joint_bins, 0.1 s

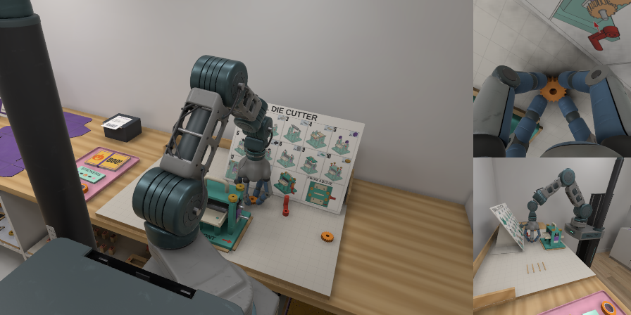R joints -58 65 34 104 1 41 94, 539 88 34, 0 -1 -100, -20 -98 1, 29, tips 0 -22 157, 24 0 158, 0 26 158, -23 0 157. Torso joints 579. Base. Camera -286 -153 711, 80 29 -52, 37 -93 5

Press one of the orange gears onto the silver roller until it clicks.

128 128 126 128 128 130 128 21 128 128 128 128 128 128 128 127 128 128 128 128 128 128 128 128
